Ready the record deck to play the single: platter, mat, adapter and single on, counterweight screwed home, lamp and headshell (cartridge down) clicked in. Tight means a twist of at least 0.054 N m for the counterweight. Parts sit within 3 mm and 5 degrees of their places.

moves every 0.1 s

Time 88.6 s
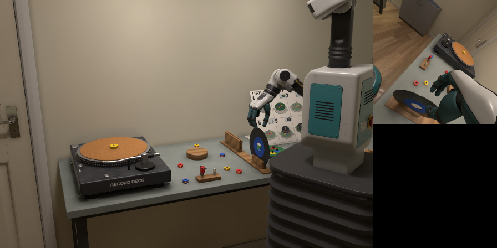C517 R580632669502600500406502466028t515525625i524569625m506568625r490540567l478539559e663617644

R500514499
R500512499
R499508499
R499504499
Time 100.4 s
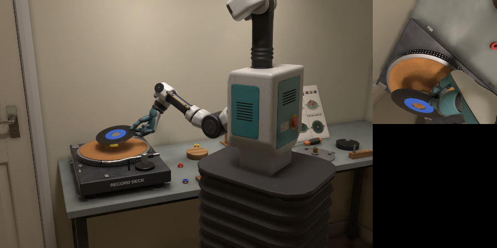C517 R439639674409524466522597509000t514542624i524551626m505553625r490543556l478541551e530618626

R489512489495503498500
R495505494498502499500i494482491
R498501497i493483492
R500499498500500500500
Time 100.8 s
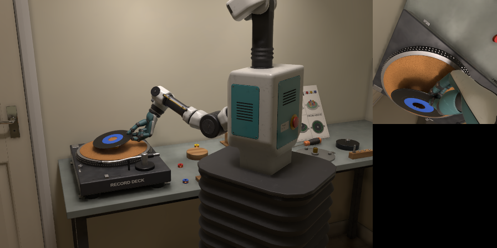C517 R437642672409524467524597505000t514542624i526551626m505553625r490543556l478541551e528617624

hold
Ri493485493
R500498499
R500499499499500499500
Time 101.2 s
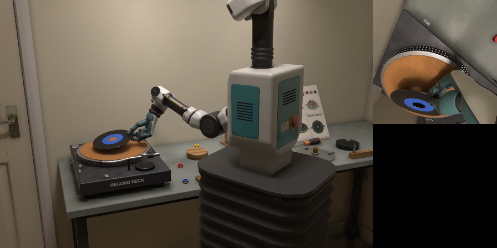C517 R437642672409524467524597505000t514542624i526551626m506554625r490543556l478541551e528617624

R500501499498499498500t507539477i493484492
R501504499497499497500
R501506499497499496500i493481491
R501507499497499495500i495476487
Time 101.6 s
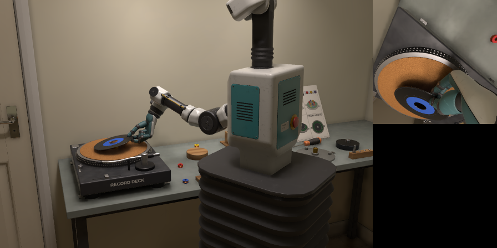C517 R437644672410527465528596501000t514543624i523553626m505553625r490543556l478541551e527614626

R501506499499499495500
R501505499501499494500i494479489
R500502498502500493500i494481491
R500502498503500492500
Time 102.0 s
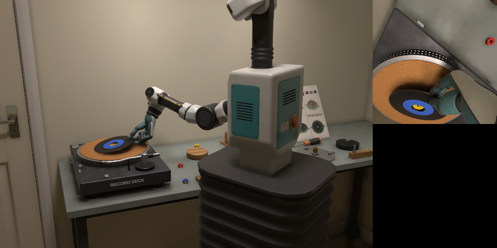C517 R438647672414536464537593502000t513543624i523552626m505554625r490543556l478541551e524609627

R500501498503500491500i494480490
R500500498503500491500t508538478i494478489
R500499498504500490500
R500499498504500490500i493480490m499481489
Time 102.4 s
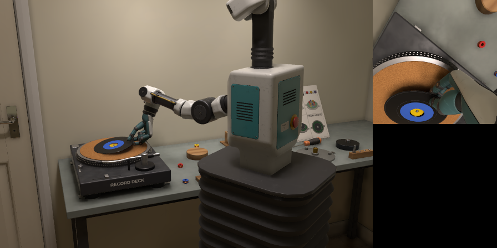C517 R438648672419548466549587507000t514543624i525552626m505554626r490543556l478541551e520603626

R500499498504501491500
R500499498504501491500
R499499498503500491500i493481491m498479487
R500498498503500492500
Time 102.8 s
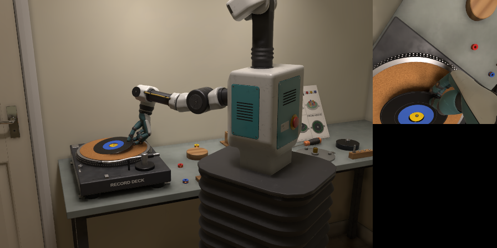C517 R437649672425558468559580510000t513543624i525552626m506555626r490543556l478541551e515593626

R502498498503500494500
R503500497502500496500t510538478i493479490m499480487e496482500
hold
hold
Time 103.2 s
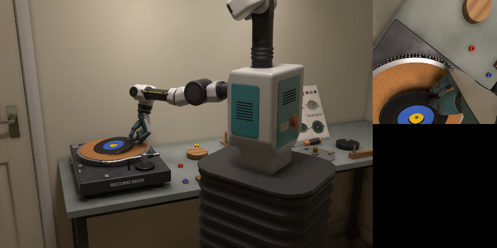C517 R438649672427561470561578511000t513542624i526552626m505555626r490543556l478541551e513585627

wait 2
Rt507528486i494485493m500485491
Rt502509497i498496499m500495498
R502498497t500499500i500501500m501501500e500505499
Rt501497500i502503500m502503500
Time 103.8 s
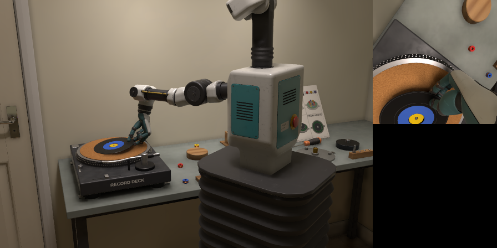C517 R438649672428562470562578511000t512541624i525555627m505555627r490543556l478541551e514586626

Rt501495500i500505499m500505499
Rt502492500i500510500m500508499r500499502l501498503
Rt502492500i498506499m501508499r500498506l500498505
Rt501496500i498502500r500498504l500499504
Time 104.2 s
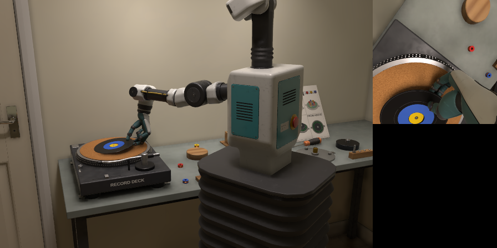C517 R438649672428562470562577511012t514534624i525562626m505560624r490542558l479540553e513586626

Rm502507500r500497504l500500502
Rm502507501r500498503l501500502
R502499498t500501500r500499503
Rm501507502r500500502l500500502
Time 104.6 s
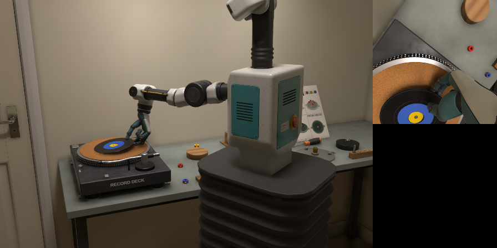C517 R438649672428563470562577511014t514533624i524561626m507562623r490539563l479539557e513587626

R501499499m501506503r500500502l500500502
Rr500500502
R501498499
R503499500m500505502r500501501l500500501
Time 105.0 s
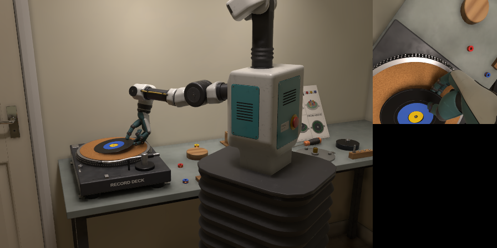C517 R438648672428563470563577511014t515533624i524561626m507563625r490539565l478539559e513586626

R505499501
R507500501
R509500501m500504501
R511499502m500503501
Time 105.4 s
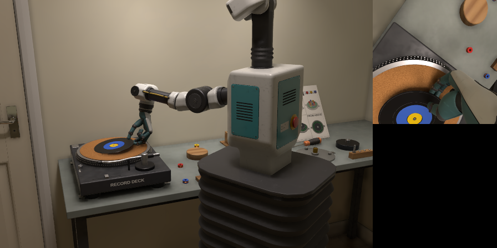C517 R440648673428563470562577511014t515533624i524561626m507564625r490540566l478539559e515593626

R511496502
R510491502
R509486502m500501501
R507478501m500495499
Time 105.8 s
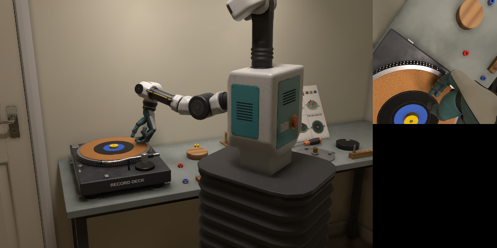C517 R444646675428563470562577511015t515533624i524561626m507567627r490540566l478539559e518599626

R505473499m500494499
R503470499
R502472499
R501479498
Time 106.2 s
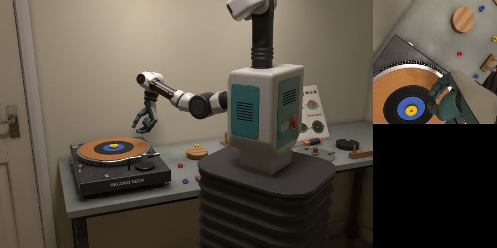C517 R445635675428563470562577511013t515533624i524561626m507561626r490540566l478539559e518598626

R500486498
hold
R500497498
hold
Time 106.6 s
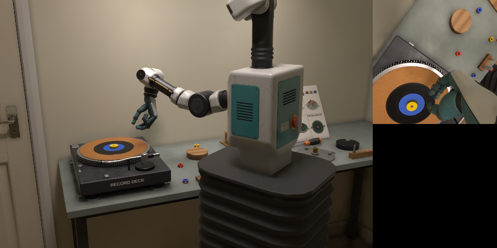C517 R445631675428562470562577511012t515533624i524561626m507561626r490540566l478539559e517597626

R501498498
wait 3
R501498499t500499500m500501500
R504497503501499499500t500487500i500512500m500513500
R510496508502497499500t500482500i500517500m500518500
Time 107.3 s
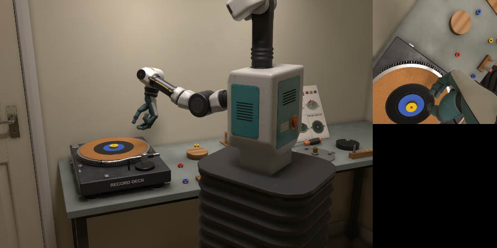C517 R446631676429563469563577513024t514527624i524566626m507567626r490540566l478539559e517597627

R520495517504494498500
R529494525506491496500
R537492532508489495500
R541492535509488495500i500501499
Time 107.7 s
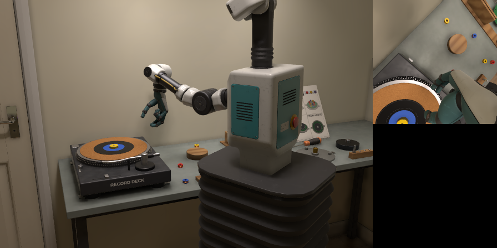C517 R460629688437570466564571528048t514515624i524578626m507579626r490540566l478539559e521596632

R543492535509487495500
R544493534510487494500
R544495533510487494500
R545497532510487494500
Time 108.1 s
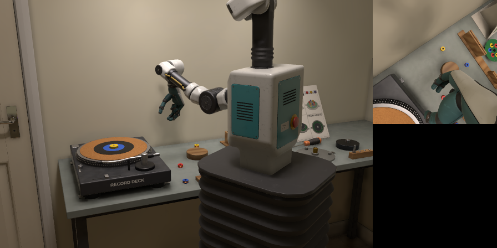C517 R478628703449579466562561549048t514515624i524578625m507579626r490540566l478539559e528597639

R547499531510487495500
R547501528510487495500
R544502524509488495500
R538502519508489495500
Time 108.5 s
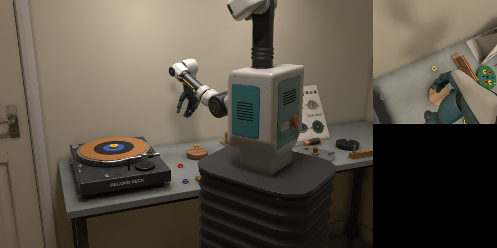C517 R498629715461587468555549567048t514515624i524578625m507579626r490540566l478539559e538602645

R528502513506492496500
R517501507504495498500
R507499502
hold
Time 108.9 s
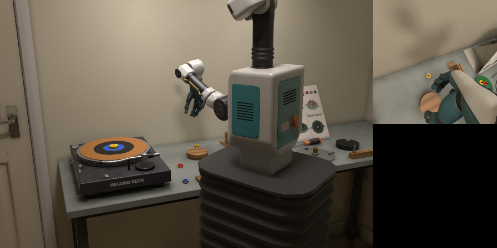C517 R505630718466589470552544573048t514515624i524578625m507579626r490540566l478539559e543605646

hold
B499503498
B495510492
B490521483
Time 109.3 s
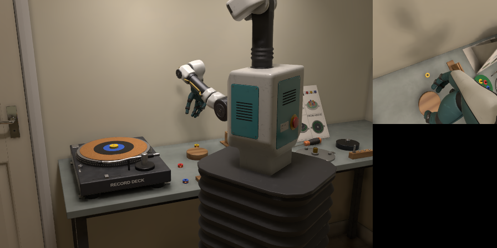C517 R507631717465589470553545572048t514515624i524578625m507579626r490540566l478539559e543605644

B485531475
B481540468
B479546463
B478550460
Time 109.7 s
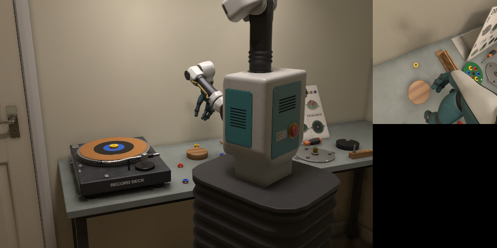C517 R518630700463589475560544566048t514515624i524578625m507579626r490540566l478539559e547606627

B478550461
B478548462
B481542466
B484535471
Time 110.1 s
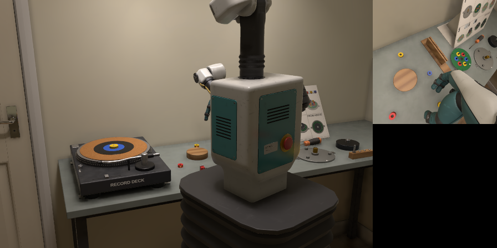C517 R529630682460589479567544559048t514515624i524578625m507579626r490540566l478539559e550605607

B488526478
B493516487
hold
hold
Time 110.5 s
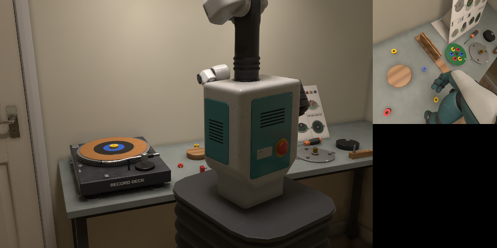C517 R532630677459589480569544557048t514515624i524578625m507579626r490540566l478539559e551605599

hold
hold
hold
hold
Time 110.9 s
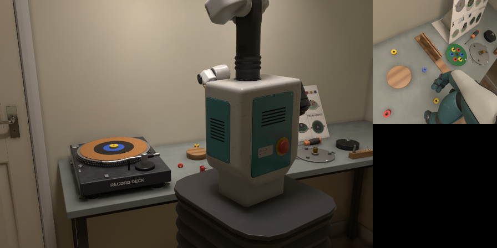C517 R532630678459589480569544557048t514515624i524578625m507579626r490540566l478539559e551605599

hold
hold
hold
hold
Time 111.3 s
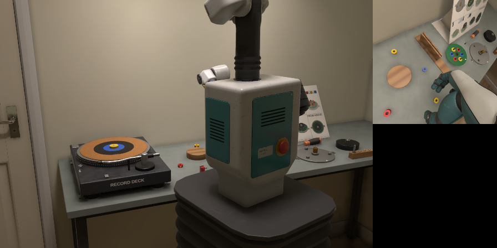C517 R532630678459589480569544557048t514515624i524578625m507579626r490540566l478539559e551605599

R507500499501498499500
R515503500502496498500
R529508501504493496500
R541513501506490494500
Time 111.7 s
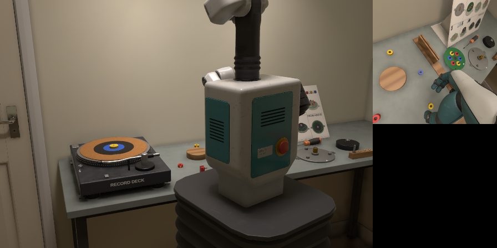C517 R541633679465592481566539564048t514515624i524578625m507579626r490540566l478539559e555608598

R549517500507488492500
R551519499508488492500
R552521497508488492500
R550523495507487493500
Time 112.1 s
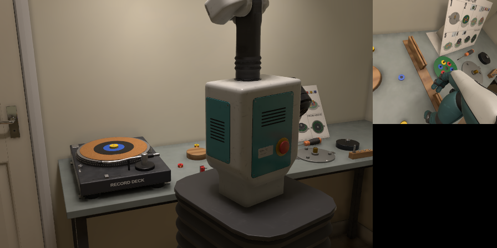C517 R563643679478597486557524578048t514515624i524578625m507579626r490540566l478539559e573619593

R550524493507487493500
R549525492507488493500
R549526491507489492500
R548526490507489493500
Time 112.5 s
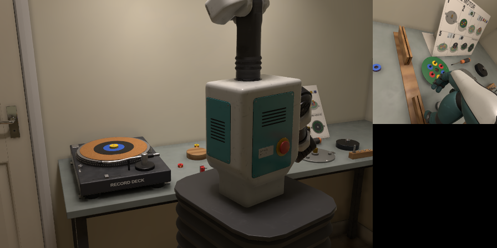C517 R584655676491599492544511589048t514515624i524578625m507579626r490540566l478539559e598624583

R546525490507489494500
R542523490506489494500
R531516492504492495500
R519510494503495497500
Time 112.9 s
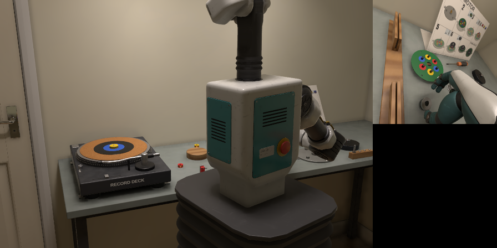C517 R600664673499600499532501595048t514515624i524578625m507579626r490540566l478539559e619620573

R508504497
hold
hold
R500498499
hold
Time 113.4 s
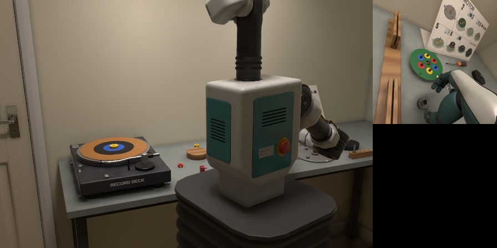C517 R602665673500600500531500595048t514515624i524578625m507579626r490540566l478539559e622618572

R500500499
R499504499
R499508499
R499511500
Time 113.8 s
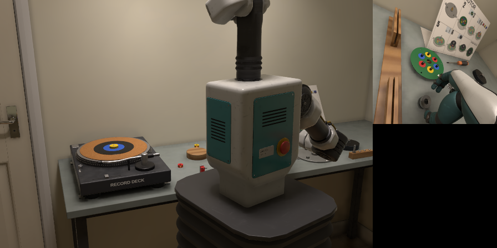C517 R602667673500600500531500595048t514515624i524578625m507579626r490540566l478539559e621619572

R499514500
R499515499
R500513499
R500511499
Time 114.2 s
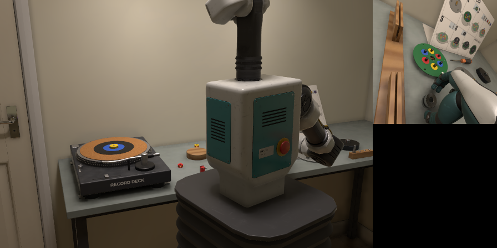C517 R602674673500600500531500595048t514515624i524578625m507579626r490540566l478539559e617623571

R499507499
R499503499
R500500499
hold
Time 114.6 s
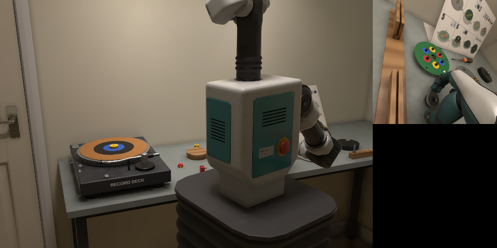C517 R602676673500600500531500595048t514515624i524578625m507579626r490540566l478539559e616625570

hold
R499498499
hold
hold
hold
R499498500
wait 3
Rt501505500i500495500m500494500
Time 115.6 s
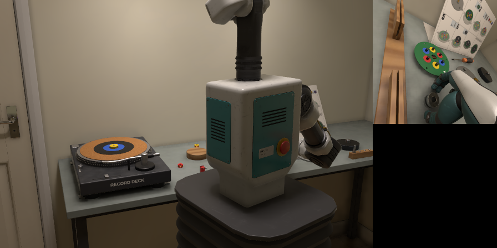C517 R602676673500600500531500595048t514515624i524578625m507579626r490540566l478539559e615625571

hold
Rt500505500
Rt500504500i500496500m500494500
Rt500504500i500496500m500494500
